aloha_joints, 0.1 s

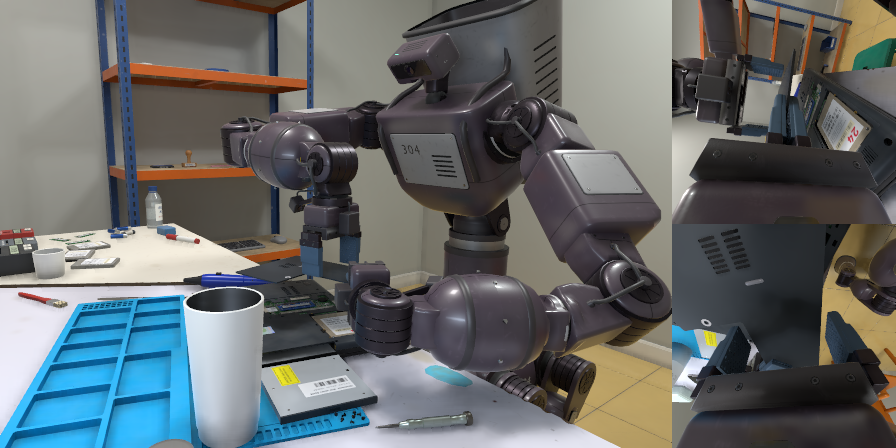R joints 107 28 -78 100 82 -86 -11, 568 106 120, 0 1 -100, -96 -29 -1, 94. L joints 44 49 -21 94 139 -89 2, 568 183 105, -47 -89 0, 1 0 -100, 2. Torso joints 128. Camera 1036 766 334, -58 -80 -18, -81 58 1
[0.768, 0.849, -0.360, 1.641, 2.430, -1.546, 0.040, 0.02, 1.874, 0.492, -1.366, 1.749, 1.428, -1.493, -0.198, 1.00, 0.128]

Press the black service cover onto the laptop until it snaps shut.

[0.768, 0.849, -0.359, 1.641, 2.431, -1.546, 0.039, 0.03, 1.868, 0.490, -1.370, 1.748, 1.420, -1.488, -0.198, 1.00, 0.128]
